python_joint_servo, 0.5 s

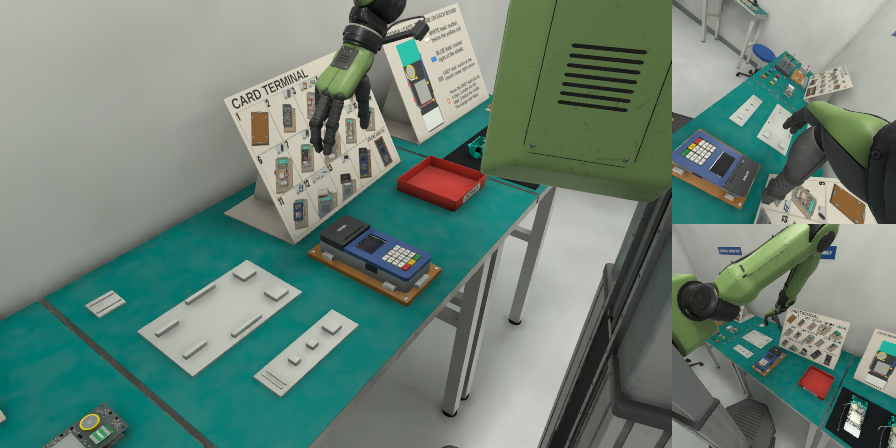R joints -38 133 132 8 77, 369 -197 1065, 2 -2 -100, 30 95 -1, 96, tips 15 -9 124, 24 103 125, 6 103 125, -10 40 66. Torso joints 785. Base. Camera 99 566 1443, 29 -77 -57, -94 -35 0
arm.servo_j([-0.658, 2.321, 2.298, 0.137, 1.336])
arm.gripper.move(0.096)
arm.move_thumb(0.015, -0.009, 0.124)
arm.move_index(0.024, 0.103, 0.125)
arm.move_middle(0.006, 0.103, 0.125)
arm.move_ring(-0.010, 0.040, 0.066)
torso.move(0.785)
base.move(0.000, 0.000, 0.000)

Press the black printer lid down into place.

finish()
